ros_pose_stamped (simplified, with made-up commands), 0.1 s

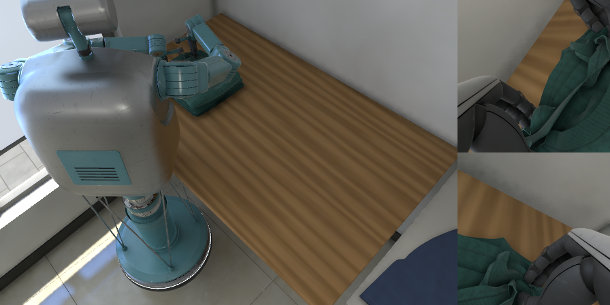R 634 -176 841, -8 -2 -100, 96 28 -8, 14, tips 15 34 121, 20 60 123, 4 65 123. L 517 -55 842, -7 -4 -100, -90 -43 8, 40, tips 15 -18 125, 21 -73 126, 4 -73 125. Base. Camera -694 -447 1888, 59 7 -80, 4 -100 -6
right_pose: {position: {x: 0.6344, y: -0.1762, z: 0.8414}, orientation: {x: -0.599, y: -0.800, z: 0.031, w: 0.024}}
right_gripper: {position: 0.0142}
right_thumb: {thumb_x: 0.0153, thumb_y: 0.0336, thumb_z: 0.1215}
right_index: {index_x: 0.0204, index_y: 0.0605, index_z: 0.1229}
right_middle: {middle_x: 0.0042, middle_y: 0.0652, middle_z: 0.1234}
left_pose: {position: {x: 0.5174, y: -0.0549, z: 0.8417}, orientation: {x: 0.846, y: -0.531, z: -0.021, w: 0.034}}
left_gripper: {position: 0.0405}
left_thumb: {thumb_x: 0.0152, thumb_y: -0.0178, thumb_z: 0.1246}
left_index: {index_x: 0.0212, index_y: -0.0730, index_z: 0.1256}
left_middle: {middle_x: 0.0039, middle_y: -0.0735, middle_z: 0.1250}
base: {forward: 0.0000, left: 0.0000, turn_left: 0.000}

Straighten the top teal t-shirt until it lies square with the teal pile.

right_pose: {position: {x: 0.6384, y: -0.1757, z: 0.8405}, orientation: {x: -0.599, y: -0.799, z: 0.036, w: 0.025}}
right_gripper: {position: 0.0000}
right_thumb: {thumb_x: 0.0179, thumb_y: 0.0542, thumb_z: 0.1138}
right_index: {index_x: 0.0204, index_y: 0.0472, index_z: 0.1185}
right_middle: {middle_x: 0.0042, middle_y: 0.0562, middle_z: 0.1214}
left_pose: {position: {x: 0.5205, y: -0.0521, z: 0.8406}, orientation: {x: 0.840, y: -0.540, z: -0.023, w: 0.034}}
left_gripper: {position: 0.0300}
left_thumb: {thumb_x: 0.0152, thumb_y: -0.0247, thumb_z: 0.1244}
left_index: {index_x: 0.0212, index_y: -0.0685, index_z: 0.1254}
left_middle: {middle_x: 0.0039, middle_y: -0.0701, middle_z: 0.1249}
base: {forward: -0.0002, left: -0.0002, turn_left: 0.000}
